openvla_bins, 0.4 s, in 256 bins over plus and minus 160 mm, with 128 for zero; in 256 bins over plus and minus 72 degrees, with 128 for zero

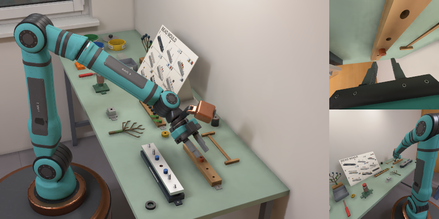R 138 158 1632, 59 80 -13, 66 -38 65, 38. Camera 1050, 1 -85 -52

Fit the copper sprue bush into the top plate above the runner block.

128 136 133 128 128 128 88
